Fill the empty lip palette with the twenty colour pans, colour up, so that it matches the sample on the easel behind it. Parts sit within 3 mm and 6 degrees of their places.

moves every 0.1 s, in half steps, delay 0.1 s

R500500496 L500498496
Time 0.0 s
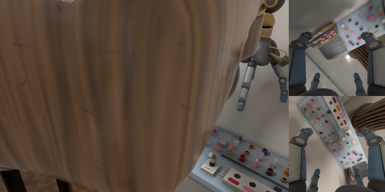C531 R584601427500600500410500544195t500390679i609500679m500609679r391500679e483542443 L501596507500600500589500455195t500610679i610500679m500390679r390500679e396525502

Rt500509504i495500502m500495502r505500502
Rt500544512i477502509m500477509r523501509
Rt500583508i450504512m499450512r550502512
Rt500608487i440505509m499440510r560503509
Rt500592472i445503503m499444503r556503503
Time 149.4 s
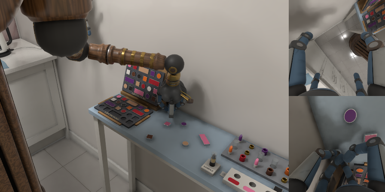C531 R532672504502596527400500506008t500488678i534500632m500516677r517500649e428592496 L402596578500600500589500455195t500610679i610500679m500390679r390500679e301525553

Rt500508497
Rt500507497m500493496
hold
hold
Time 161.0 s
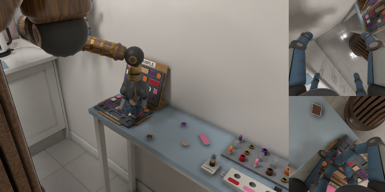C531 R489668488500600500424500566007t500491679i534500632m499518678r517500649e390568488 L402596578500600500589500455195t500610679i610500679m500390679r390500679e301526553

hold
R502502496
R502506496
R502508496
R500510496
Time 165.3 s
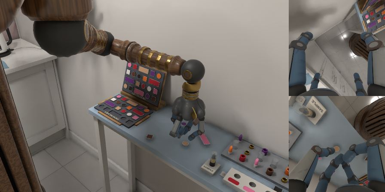C531 R543664445500600500424500565025t500478679i534500632m500523679r517500649e455587500 L403596578500600500589500455195t500610679i610500679m500390679r390500679e301526553

hold
hold
R500512498
R500522498
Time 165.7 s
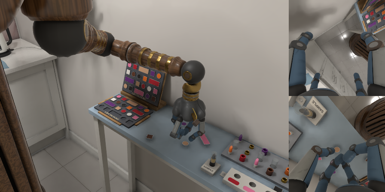C531 R543665445500600500424500566025t500478679i534500632m500523679r517500649e456588500 L403596578500600500589500455195t500610679i610500679m500390679r390500679e301526553

R500528498
R500528498
R500522496
R500514496
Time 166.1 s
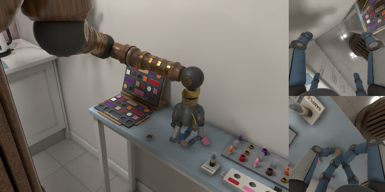C531 R543671445500600500424500566025t500478679i534500632m500523679r517500649e455590499 L403596578500600500589500455195t500610679i610500679m500390679r390500679e301526553

R500506498
hold
hold
R502500498
Rt500504500m500497500
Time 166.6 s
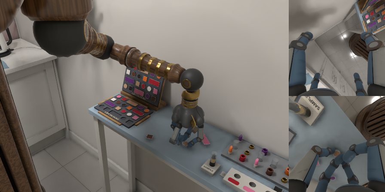C531 R543672445500600500424500566025t500478679i534500632m500523679r517500649e455591499 L403596578500600500589500455195t500610679i610500679m500390679r390500679e301526553

Rt500506499m500494497
Rt500506499m500493497
Rt500506499m500493497
Rt500506499m500494498
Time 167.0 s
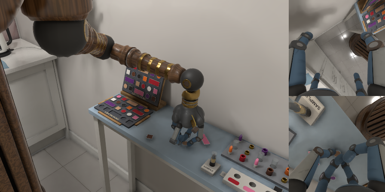C531 R543672445500600500424500566014t500483678i534500632m500517677r517500649e455591499 L403596578500600500589500455195t500610679i610500679m500390679r390500679e301526553

Rt500506499m500494498
Rt500506499m499494497
Rt500506499
Rt500508497
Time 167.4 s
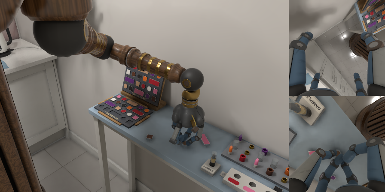C531 R543672445501600500424500566007t500488679i534500632m500515677r517500649e455591499 L402596578500600500589500455195t500610679i610500679m500390679r390500679e301526553

hold
Rm500493496
hold
hold
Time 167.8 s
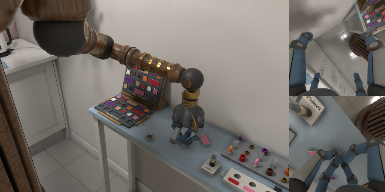C531 R543672445501600500424501566007t500490679i534500632m500517678r517500649e455591499 L403596578500600500589500455195t500610679i610500679m500390679r390500679e301526553

Re495516493
Re488534485
Re484546478
Re485548474
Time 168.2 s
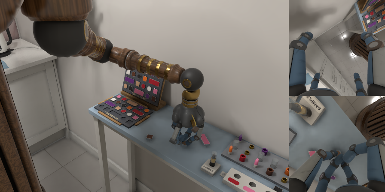C531 R543672445501600500425501566007t500490678i534500632m500517678r517500649e454594497 L402596578500600500589500455195t500610679i610500679m500390679r390500679e301526553

Re487548472
Re487548470
Re487546470
Re491542471
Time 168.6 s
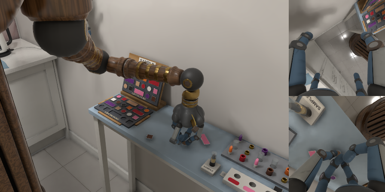C531 R543672445501600500424501566007t500490678i534500632m500517678r517500649e450605491 L402596578500600500589500455195t500610679i610500679m500390679r390500679e301526553

R500500498
R500496498e501508494
R498490498e500502498
R496486500t500506497e498500500
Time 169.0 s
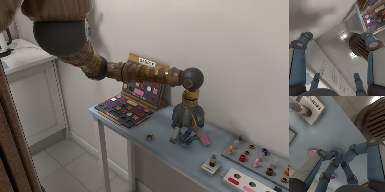C531 R543671445500600500424500566007t500490678i534500632m500517678r517500649e449610488 L403596578500600500589500455195t500610679i610500679m500390679r390500679e301526553

R489482505t500507497e489508495
R481478510e476506495
R467478520e462492502
R456482531e447484506
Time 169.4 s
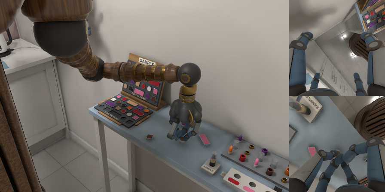C531 R540667447501600500425501566007t500491679i534500632m500517678r517500649e446611487 L403596578500600500589500455195t500610679i610500679m500390679r390500679e301526553

R443488540t500507496e431480506
R434494547e417476503
R425496554e406470497
R419498559e398468490
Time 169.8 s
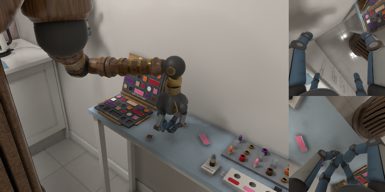C531 R526665457501600500425501566007t500491679i534500632m500517678r517500649e430607488 L402596578500600500589500455195t500610679i610500679m500390679r390500679e301526553

R417500561e397466484
R417500561e402464481
R417500561e406460477
R419500561e413460472
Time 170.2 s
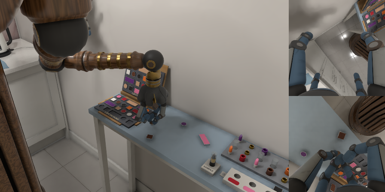C531 R507665472501600500425501566007t500491679i534500632m500517678r517500649e406599484 L402596578500600500589500455195t500610679i610500679m500390679r390500679e301526553

R419500561e417460468
R417500561e421460467
R415498561502500502500e428464464
R415498559e434464462
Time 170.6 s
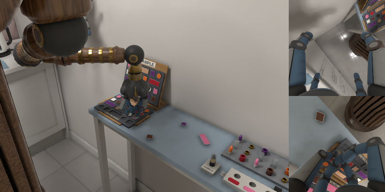C531 R488665486501600500425501566007t500491679i534500632m500517678r517500649e386591476 L402596578500600500589500455195t500610679i610500679m500390679r390500679e301526553

R415500557e440466461
R415500559e444466461
R415500557e450468462
R415498555e456472463
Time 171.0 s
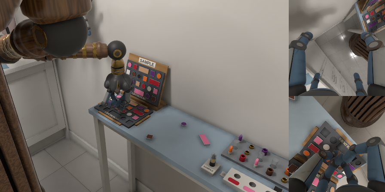C531 R468665499500600500425500566007t500491679i534500632m500517678r517500649e372583466 L402596578500600500589500455195t500610679i610500679m500390679r390500679e301526553

R422498548e464492460
R431500540e474500465
R446506530e482496478
R459508524e487492486
